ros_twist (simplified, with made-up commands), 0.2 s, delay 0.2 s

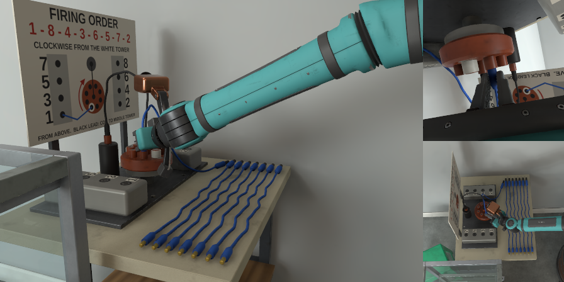R 790 -479 931, 56 -74 -37, 80 60 0, 13. Camera 571 387 1142, 5 -97 -22, -100 -5 0

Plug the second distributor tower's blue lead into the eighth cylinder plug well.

twist: {linear: {x: -0.007, y: 0.010, z: 0.003}, angular: {x: 0.00, y: 0.00, z: 0.00}}
gripper: {position: 0.028}
